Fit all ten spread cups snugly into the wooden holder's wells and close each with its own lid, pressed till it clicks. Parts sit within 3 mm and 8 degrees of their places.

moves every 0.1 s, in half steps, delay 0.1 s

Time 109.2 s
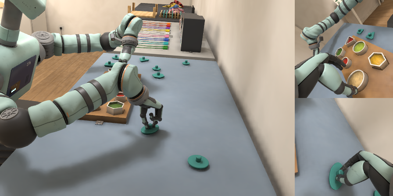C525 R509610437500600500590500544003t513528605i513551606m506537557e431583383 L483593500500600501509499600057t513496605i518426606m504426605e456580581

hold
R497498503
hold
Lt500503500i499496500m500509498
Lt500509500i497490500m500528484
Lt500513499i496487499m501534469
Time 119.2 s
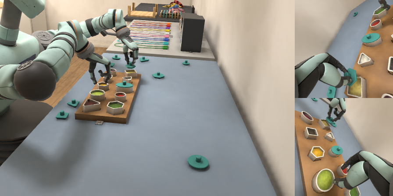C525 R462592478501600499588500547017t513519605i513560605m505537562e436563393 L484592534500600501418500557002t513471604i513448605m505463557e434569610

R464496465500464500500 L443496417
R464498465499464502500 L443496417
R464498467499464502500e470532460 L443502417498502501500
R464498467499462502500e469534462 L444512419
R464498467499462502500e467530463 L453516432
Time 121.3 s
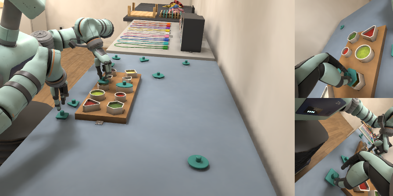C525 R435603452500600500507500600017t513519605i513560605m505537562e408585367 L463597502500600500419500558002t513471605i513448605m505463556e451566589

hold
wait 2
L498498501
L495498503500498500500
L494500505
L497502503
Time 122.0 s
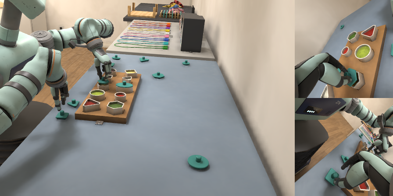C525 R436603452500600500507500600017t513519605i513560605m505537562e408585367 L462597502500600500418500558002t513471605i513448605m505463556e450566589

L498506501
L498506499
L498506499
L498506501
L498508501
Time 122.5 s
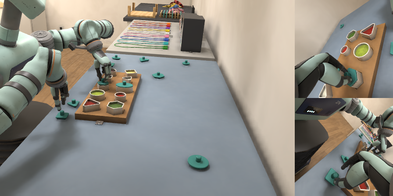C525 R436603452500600500507500600017t513519605i513560605m505537562e408585367 L462599503500600500418500557002t513471605i513448605m505463556e451567590

L498508501
L499512502
R499498502 L499516502
L499520502
L501498502500500500500
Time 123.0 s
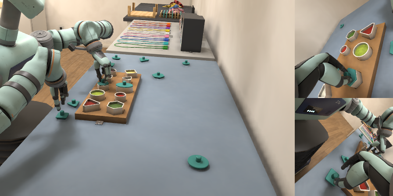C525 R435603452500600500507500600017t513519605i513560605m505537562e408585367 L462599503500600500418500557002t513471605i513448605m505463556e451567590

R502498501 L499498502
L499498502500500500500
L498498501
hold
hold
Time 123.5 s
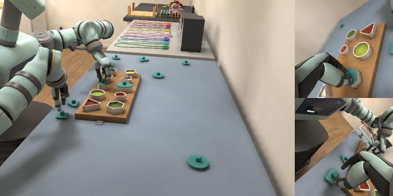C525 R436603452500600500507500600017t513519605i513560605m505537562e408585367 L462600503500600500418500557002t514471605i513449605m505463556e451567590

R499512504 L498498501t499495498i500503499
R500526506t500503500i500498500 L498496501t500498500i500501500
R498528506t500505500i500495500 Lt500501500i500501500
R497522503t500505500 Li500499500
R498512501t500505500i500495500 Lt500502500i500498500
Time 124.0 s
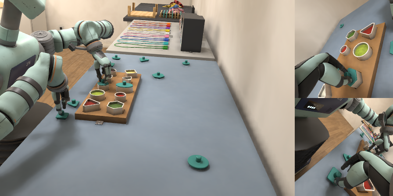C525 R436608452500600500507500600014t513521605i513558605m505537562e408588367 L462599503500600500418500557003t513472605i513448605m505463556e451567590

Rt500504500i500495500 Lt500502500i500497500
Rt500505500i500495500 Lt500504500i500496500
Rt500505500i500495500 Lt500508500i500494500m500500502
Rt500505500i500494500 Li500496500m500500504
Rt500503499i500496499 Lm500500505
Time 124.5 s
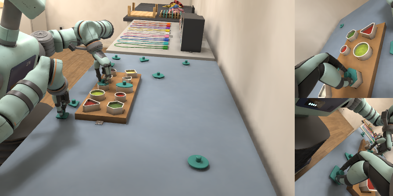C525 R436610453500600500507500600004t513528605i513551606m505537562e408589367 L462599503500600500418500557012t513478605i513442605m505463557e450567590

Rt500504498i501495498m500500497
Li499499500m500500502
Rt501505498 Lm500500501
Rm500500497 Lm500500501
R499496504
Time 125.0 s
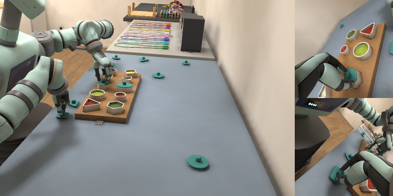C525 R436610453500600500507500600003t513528604i513550605m505537560e408590367 L462599503500600500418500557016t513481605i513440605m506463562e450567590

hold
hold
R498498501
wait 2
R501482504 L511484513500498500500
R503464511 L527472531500496500500
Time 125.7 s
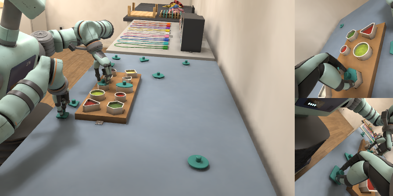C525 R436609453500600500507500600003t513528604i513550605m505537558e409589367 L462599503500600500418500557017t513481605i512440605m506464562e450566591

R511446534 L547474553500496500500
R519432556 L566482569500494500500
R527428572500502500500 L573490579500492500500
R531432582 L577496580501492498500
R530452584 L575496580501492498500
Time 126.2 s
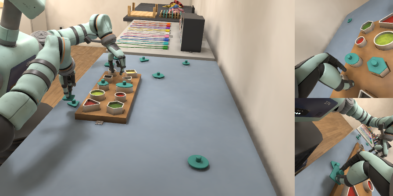C525 R440595464500600500507500600003t513528604i513550605m505537558e424581377 L477594517499600500415499553017t513481605i512440605m506464562e442568601

R530474584501502498500e569490580 L573496577501492498500
R531488582 L575496578501492498500
R533496582502504499500 L575498578501492498500
R533498582 L575498578501492498500
R533498582 L576498576501492498500
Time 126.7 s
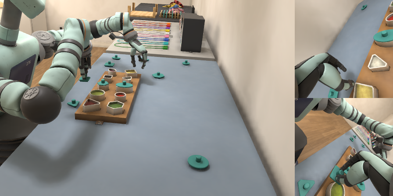C525 R451588489499600499510501600003t513528604i513550605m505537558e444574403 L500595542499600499411500546017t513481605i512440605m506463562e436572609

R531500582502502499500 L574500575502494499500
R531500582 L567502569502494499500
R533500580502502499500e522508581 L552518550501494498500
R531502580e517510580 L534534533501494498500
R527518572502502499500e511518572 L515536515
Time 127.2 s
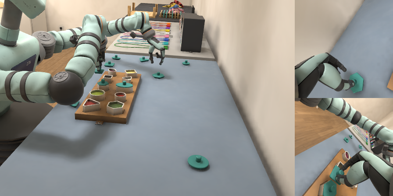C525 R459589510499600499511501599003t513528604i513550605m505537558e450573421 L518597559500600500409500542017t513481605i512440605m506463562e437575607

R525532559502504499500e506528558 L502524501
R515534535 L497510495
R506528514
R501514502 L497496497t499500500
R499502498501500498500
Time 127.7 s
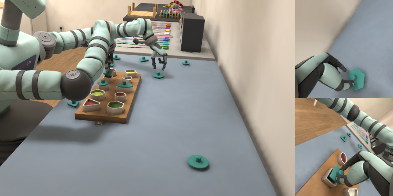C525 R464596524499600500512500599003t513528604i513550605m505537558e452578434 L520603561500600500408500540017t513481605i512440605m506463562e437577608

hold
hold
hold
hold
L497496495
R497496495
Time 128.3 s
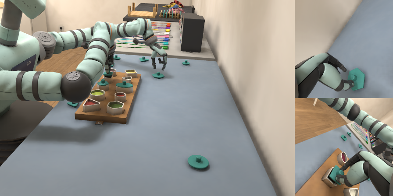C525 R465597524500600500512500599003t513528604i513550605m505537558e452578434 L520603561500600500408500540017t512481605i512440605m506463562e437577608

hold
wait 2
R498498499
R498500501
R498502501
R498504499
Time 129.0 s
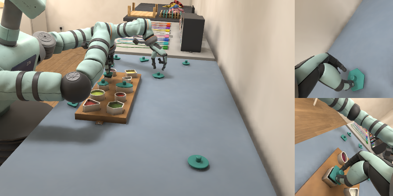C525 R465597524500600500512500599003t513528604i513550605m505537558e452579434 L520603561500600500408500540017t512481605i512440605m506463562e437577608

R497506497
R497506497
R499506498
R498506499
R498508499
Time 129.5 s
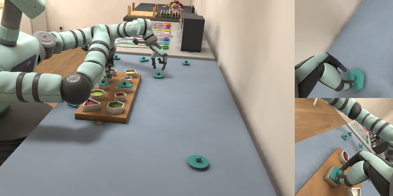C525 R465599524500600500512500599004t513527604i513550605m505537558e452580433 L520603561500600500408500540017t512481605i512440605m506463562e437577608

R498510499
R498514499
R499518498
R499520498
R500498500
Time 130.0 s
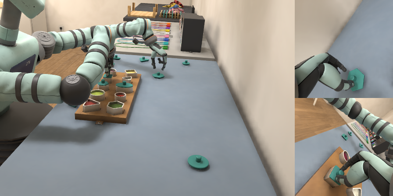C525 R464600524500600500512499599004t513527604i513550605m505537558e452581433 L520603561500600500408500540017t512481605i512440605m506463562e437578607

hold
hold
hold
hold
hold
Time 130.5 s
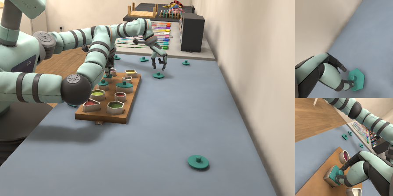C525 R465600524500600500512500599004t514526604i513549605m505537558e452580433 L520603561500600500408500540017t512481605i512440605m506463562e437578607

R497498497t499504499i500498499m500500499 L499512498
Rt500501500i500499500m500500499 L501526498t500496500i500503500
R498496499t500499500i500501500m500500501 L501528498t500494500i500505500
Rt500498500m500500501 L499522498t500494500i500505500
Rt500498500i500502500 L497510497t500494500i500505500
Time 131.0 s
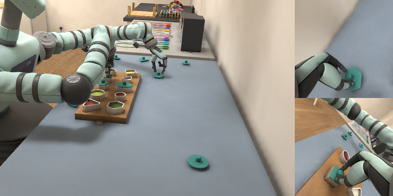C525 R465600524500600500512500599006t513525605i513550605m505537557e452580433 L520609561500600500408500540011t512477605i512443605m506463562e437580608

Rt500497500i500503500 Lt500494500i500506500
Rt500494500i500508500m500500501 Lt500494500
Rt500495500m500500502 Lt500494500i501506500
Rm500499503 Lt500497499i500503499
Ri500503500m500499503 Lt501495498i501506498m500500498
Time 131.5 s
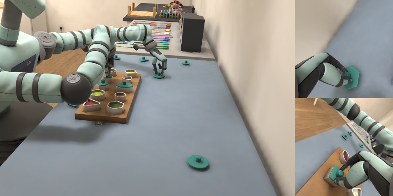C525 R465600524500600500512500599015t513520604i513557605m505537559e452580433 L520610561500600500408500540003t512472605i513448606m506463562e437580608

Rm500500502 Lm500500497
Ri499501500 Lt501492498i501507498
R497496497m500500501 L498494499m500500497
R497488497 L498480499
R497478497 L497464497
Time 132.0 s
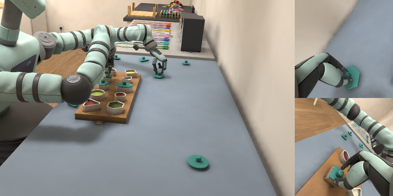C525 R465600524500600500512500599016t513519604i513559605m505537562e452580433 L520610561500600500408500540002t513471605i513449606m506463559e437580608

R497468495 L495444494
R498462485 L493430488500502500500
R500458458500504500500 L483426464500504500500
R499456431500506500500 L474432438500506500500
R499456408500506500500 L469452418500508500500
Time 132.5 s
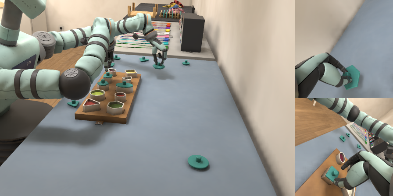C525 R465591520500600500513500599016t513519604i513560605m505536562e452575430 L519595557500600500409500542002t513471605i513449606m506463558e439574606

R499458396500508500500 L464472408500510500500
R499460394499508502500 L462486408500510500500
R499464394499508502500 L462494408500510500500
R499478396499508502500 L462496408500510500500
R499490394498506499500e461512420 L462498408500510500500
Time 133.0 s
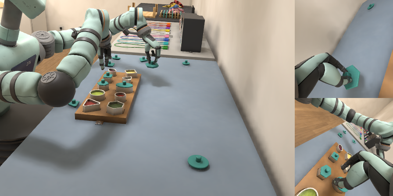C525 R465581493500600501521499598016t513519604i513560605m505536562e446569407 L510588534500600500413500549002t513471605i513449606m506463558e445571598

R500496392498506499500e456516423 L463496406500510500500
R499498394499508502500e451516425 L463496406498510501500
R499498394499508502500 L462496408498510501500
R499498394498508501500 L461498410500510500500
R499496394498508501500 L461496410500510500500
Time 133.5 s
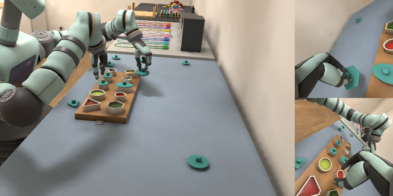C525 R466580461500600501528499596016t513519604i513560605m505536562e428572381 L499588505500600500418500558002t513471605i513449606m506463558e455569582

R499496394500508500500 L463496410498510499500
R501498394500508500500 L463496410498510499500
R501498396498508499500 L463498410500510500500
R501498396498508501500 L463498410500510500500
R501498396498508501500 L461502412498510499500
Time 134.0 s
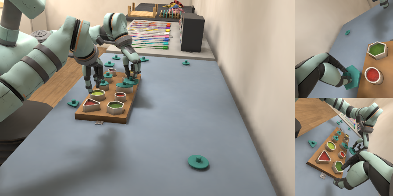C525 R466580432500600501535499594016t513519604i513560605m505536562e409571368 L489589480500600501424499565002t513471605i513449606m506463558e460566563

R500498398498508499500 L463518412498510499500
R498498406498508499500 L465532419498508499500
R500498429 L472530438498506499500
R499496454500504500500 L482524462498506499500
R500496479 L490512485
